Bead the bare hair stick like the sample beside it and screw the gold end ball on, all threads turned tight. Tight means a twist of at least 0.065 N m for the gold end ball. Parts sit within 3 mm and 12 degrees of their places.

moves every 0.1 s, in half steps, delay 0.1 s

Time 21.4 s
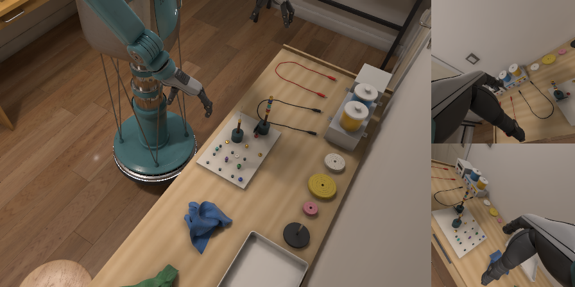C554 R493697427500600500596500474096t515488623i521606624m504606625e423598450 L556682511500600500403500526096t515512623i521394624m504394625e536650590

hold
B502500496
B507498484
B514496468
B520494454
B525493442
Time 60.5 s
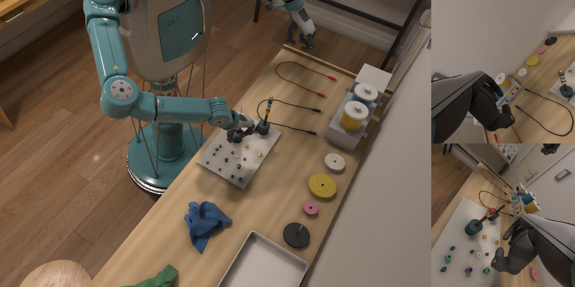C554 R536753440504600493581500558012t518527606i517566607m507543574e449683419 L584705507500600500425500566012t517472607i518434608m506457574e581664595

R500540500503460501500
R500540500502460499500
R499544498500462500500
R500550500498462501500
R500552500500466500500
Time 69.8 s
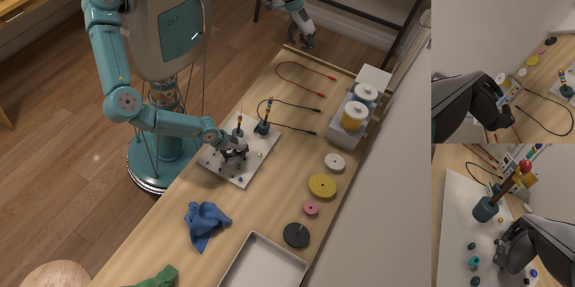C554 R534779440505600496598496518002t519533606i519558608m506543566e446697426 L584705507500600500425500566012t517472607i518434608m506457574e581663595

R500474500
R500450500500502500500
R500424500498504501500e485466476
R501408502499506503500
R501404506499508503500
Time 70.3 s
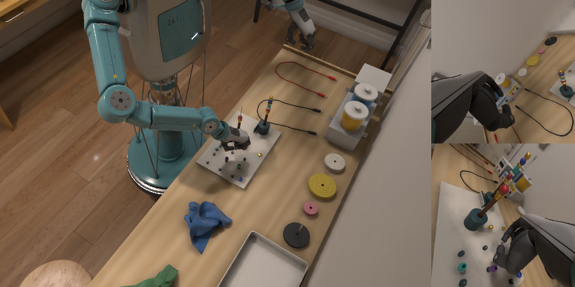C554 R534763440504600495599496515003t519533606i519558608m506544564e443690421 L584705507500600500425500566012t517472607i518434608m506457574e581663595

R503404514501508502500
R505406527499508503500
R507412539500510504500
R509420552500510504500e529474494
R510430558501508502500
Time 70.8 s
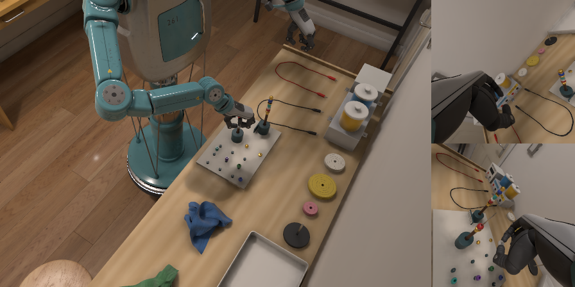C554 R535739448502600495600499507003t519534606i519558608m506544564e445683418 L584705507500600500425500566012t517472607i518434608m506457574e581664595

R509442561501506502500
R508458550
R506474533
R502488517
hold
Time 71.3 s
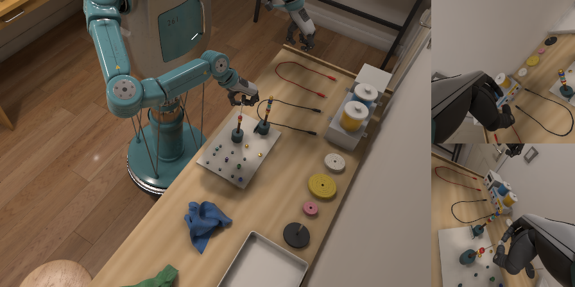C554 R537729459501600495600500504003t519534606i519558608m506544564e452681419 L584705507500600500425500566012t517472607i518434608m506457574e581664595

R500500500
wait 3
R500504500
R501506502
R501510502
R501512502
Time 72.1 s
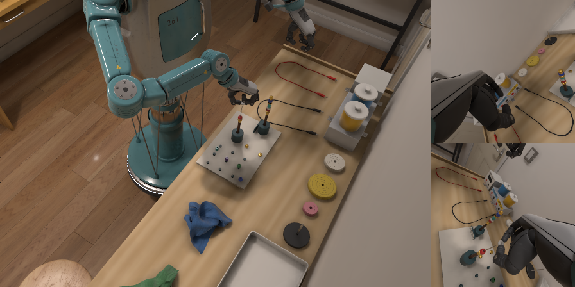C554 R537730459501600495600500504003t519534606i519558608m506544564e452682419 L584705507500600500425500566012t517472607i518434608m506457574e581664595

R500512500
R500510500
R500510500498502501500
R500512500
R500516500500500500500
